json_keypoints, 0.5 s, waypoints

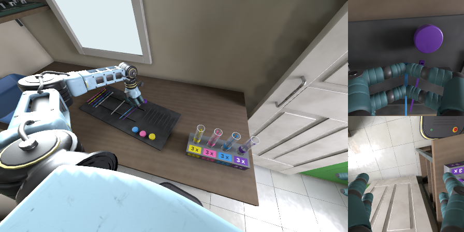R 327 -384 251, 0 0 -100, 0 100 0, 112, tips 19 -66 131, 19 66 131, -19 66 131, -19 -66 131. L 447 462 23, -15 1 -99, -8 -100 0, 0, tips 19 6 109, 19 -7 110, -19 -5 109, -19 6 109. Base. Head 26 53. Camera 119 33 565, 53 26 -80, 44 -90 0
{"right": {"points": [327.7, -384.2, 370.9, 327.3, -450.0, 250.9, 327.3, -318.3, 251.0], "thumb": [18.6, -65.8, 131.2], "index": [18.6, 65.7, 131.2], "middle": [-18.6, 65.7, 131.2], "ring": [-18.6, -65.7, 131.2]}, "left": {"points": [465.6, 460.5, 141.2, 446.5, 451.8, 22.7, 448.1, 471.8, 22.6], "thumb": [18.6, 6.3, 109.2], "index": [18.6, -6.7, 109.9], "middle": [-18.6, -5.3, 108.6], "ring": [-18.6, 5.6, 108.5]}, "base": [0.0, 0.0, 0.000], "head": [0.454, 0.933]}

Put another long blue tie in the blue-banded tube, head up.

{"right": {"points": [327.4, -384.8, 370.8, 327.1, -450.5, 250.7, 327.2, -318.8, 250.9]}, "left": {"points": [456.8, 390.5, 226.2, 441.5, 366.1, 109.3, 446.4, 385.3, 106.4], "thumb": [18.6, 0.4, 105.8], "index": [18.6, 2.1, 103.2], "middle": [-18.6, 2.5, 103.2], "ring": [-18.6, -1.4, 103.7]}, "base": [0.0, -0.2, 0.000]}
